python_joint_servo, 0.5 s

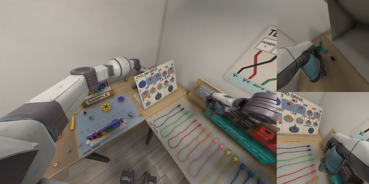R joints 74 91 -82 139 43 -56 63, 466 -367 213, 0 0 -100, 100 1 0, 11, tips 24 36 133, 26 80 135, 9 54 93. L joints 79 20 -86 50 94 -40 -29, 887 55 28, 0 0 -100, -64 76 0, 1, tips 24 -43 133, 27 -74 135, 9 -55 84. Torso joints 553. Base. Head 9 50. Camera 126 11 709, 64 10 -77, 15 -99 0
right.servo_j([1.284, 1.594, -1.426, 2.422, 0.750, -0.970, 1.092])
right.gripper.move(0.011)
right.move_thumb(0.024, 0.036, 0.133)
right.move_index(0.026, 0.080, 0.135)
right.move_middle(0.009, 0.054, 0.093)
left.servo_j([1.377, 0.352, -1.502, 0.867, 1.648, -0.702, -0.512])
left.gripper.move(0.001)
left.move_thumb(0.024, -0.043, 0.133)
left.move_index(0.027, -0.074, 0.135)
left.move_middle(0.009, -0.055, 0.084)
torso.move(0.553)
base.move(0.000, 0.000, 0.000)
head.move(0.150, 0.871)

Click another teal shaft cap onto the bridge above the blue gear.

left.servo_j([1.418, 0.387, -1.496, 0.942, 1.619, -0.745, -0.445])
left.gripper.move(0.000)
left.move_thumb(0.024, -0.044, 0.132)
left.move_index(0.027, -0.072, 0.135)
left.move_middle(0.009, -0.055, 0.085)
